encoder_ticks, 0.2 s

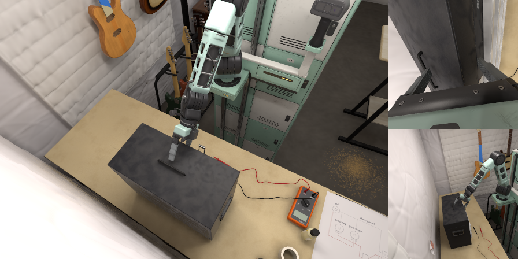R joints -31 14 -27 130 -41 -4 -42, 717 -84 1320, 64 0 -76, -76 0 -64, 110. Torso joints 953. Camera 985 212 2089, -42 -33 -84, -51 86 -8
1700,2203,1735,3532,1579,2007,1570,110,953

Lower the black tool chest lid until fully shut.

1675,2197,1710,3543,1588,2004,1563,110,953
